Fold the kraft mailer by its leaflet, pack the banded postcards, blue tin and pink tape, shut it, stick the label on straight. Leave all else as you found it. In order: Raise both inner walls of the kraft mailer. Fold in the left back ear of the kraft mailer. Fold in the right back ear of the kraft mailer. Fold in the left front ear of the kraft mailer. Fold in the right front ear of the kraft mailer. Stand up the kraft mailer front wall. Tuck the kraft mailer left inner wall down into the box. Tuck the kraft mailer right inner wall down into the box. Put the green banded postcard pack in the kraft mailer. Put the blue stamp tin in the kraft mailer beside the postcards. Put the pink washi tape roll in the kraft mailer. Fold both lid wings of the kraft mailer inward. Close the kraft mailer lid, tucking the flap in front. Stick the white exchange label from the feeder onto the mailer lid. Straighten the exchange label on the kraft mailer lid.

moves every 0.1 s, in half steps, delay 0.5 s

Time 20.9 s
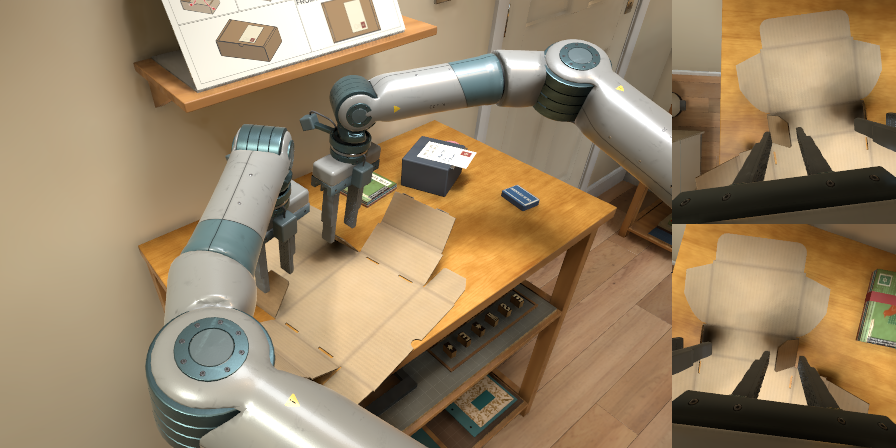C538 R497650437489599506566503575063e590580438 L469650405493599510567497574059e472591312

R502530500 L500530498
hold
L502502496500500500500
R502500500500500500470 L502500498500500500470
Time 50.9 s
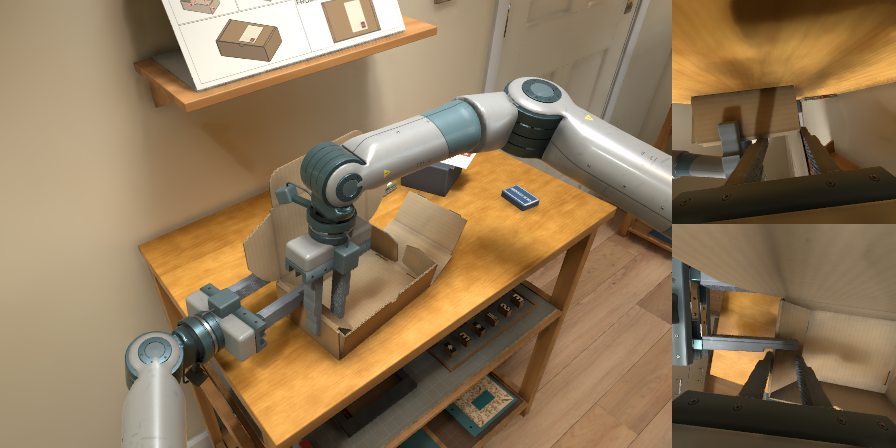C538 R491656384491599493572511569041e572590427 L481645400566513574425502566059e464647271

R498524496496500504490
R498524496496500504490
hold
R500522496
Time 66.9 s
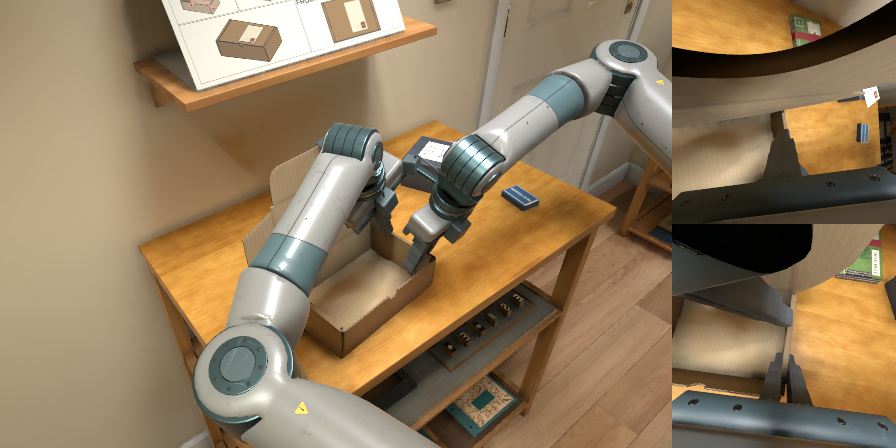C538 R531660421477594524572500569009e616585452 L519647430523588542563454562000e477610324

hold
R500498498500498500508
hold
hold
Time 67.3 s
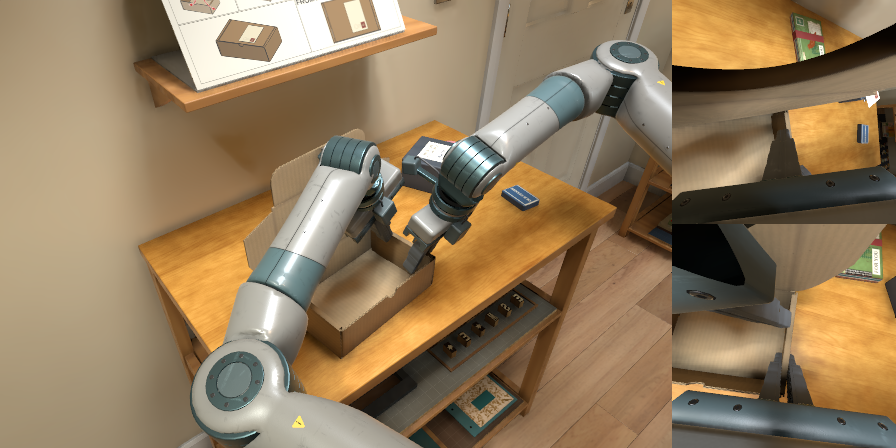C538 R531661421477594525572500569010e616586452 L519650430525586545563450560000e475614322

R500496496500500502506 L497476492498502500500
L490452485496502500500
L493432489494502503500
L502436496493500507500
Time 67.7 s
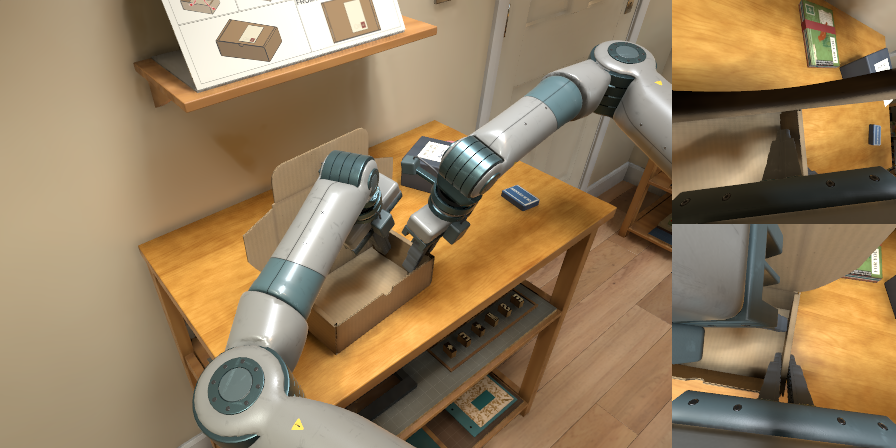C538 R531661421477594525572499569010e616585452 L518657430524587542563453562000e476617323

L513456509493500507500
L518478516
L514492513496500502500
hold
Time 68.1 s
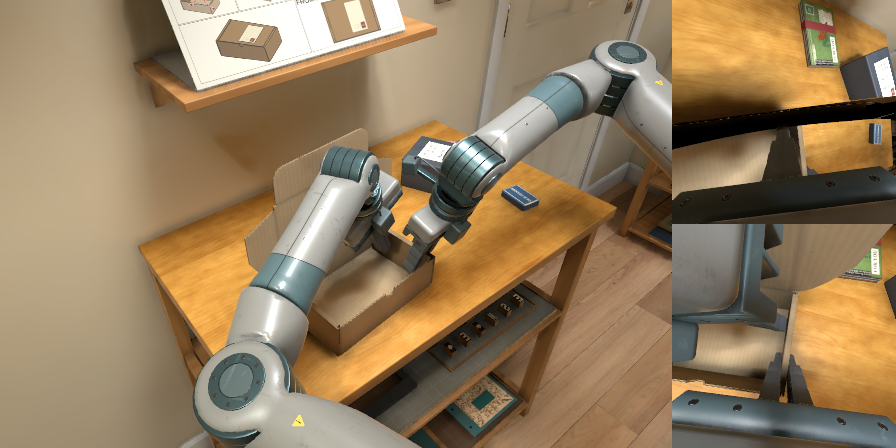C538 R531661421477594525572500569009e616585452 L518655429524588541564454562000e476615323

hold
hold
L506500499502502500500
L510504503502504500500
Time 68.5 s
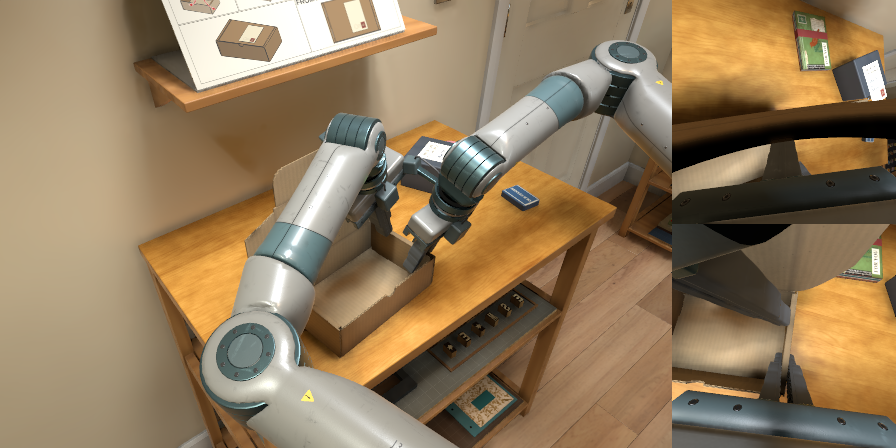C538 R531661421477594524572500569009e616585452 L519646430521591537565459564000e479608327

L510516503
L506528501e500512500
L504544500e498526496
L502558498e498534498
L502562500
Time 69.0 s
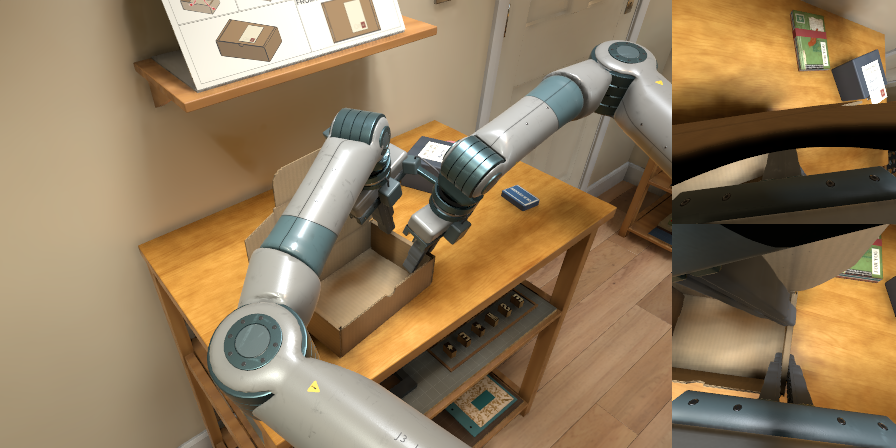C538 R531661421477594524572500569009e616585452 L520646431520591536566460564000e480607329

hold
L502562500494500503500
hold
hold
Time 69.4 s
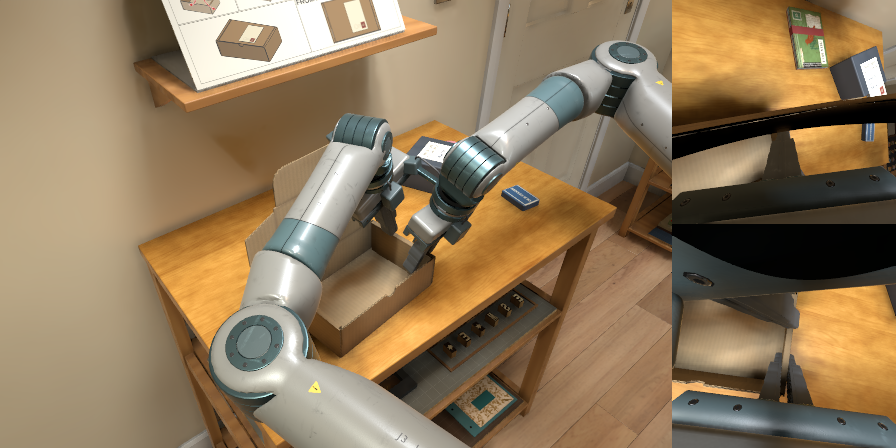C538 R531661421477594524572500569009e616586452 L521648432521590538567458562000e480608329

R500496498500498500517 L502524498
R500492496 L497488494
R507464489 L477464475
R516434480 L454444451
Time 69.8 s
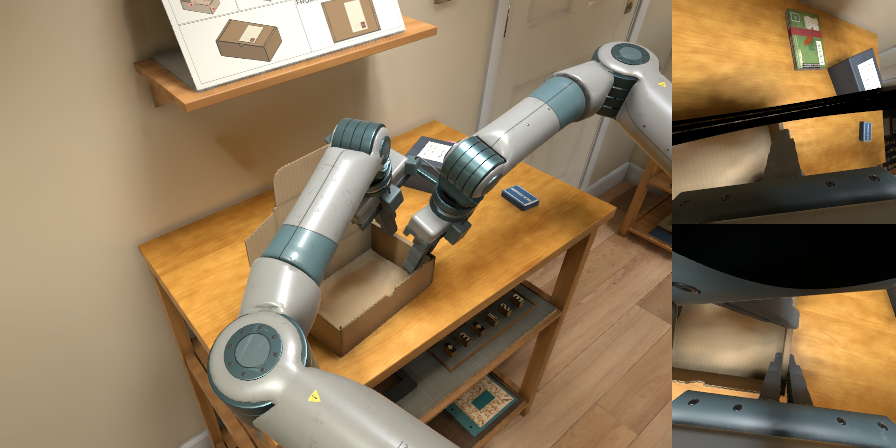C538 R531661421476594525572500569009e616586452 L521648432522589540566456561000e479609328

R523408471 L431436426503506506500
R525406477 L423442412505514509500e453472425
R527428521502496500500 L424446414506526515500
R528454571504492502500e572496516 L430442420506536519500
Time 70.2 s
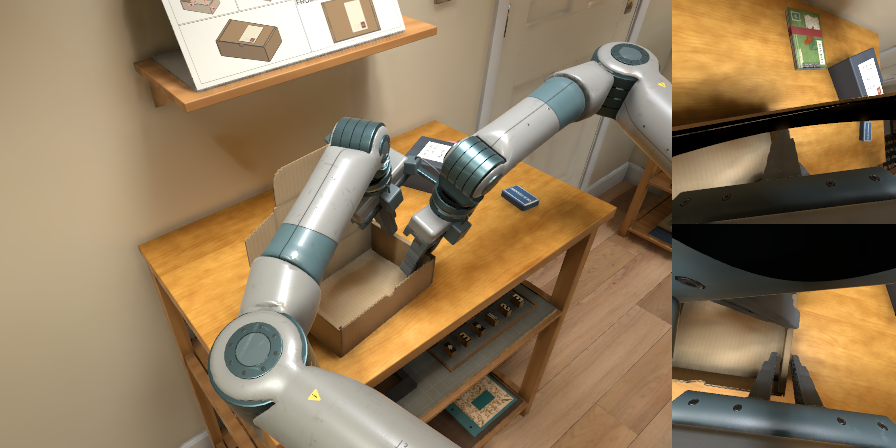C538 R531661421476594524572500570026e616586452 L521648432522590538566457562000e480609328

R533476607504488504500e591516524 L437434427509544523500
R534486619506486503540e593524523 L439426429509548523536
R532488617508484503540e587530520 L435424429507550523500
R526490616508484503540e576532515 L431426429505550522500
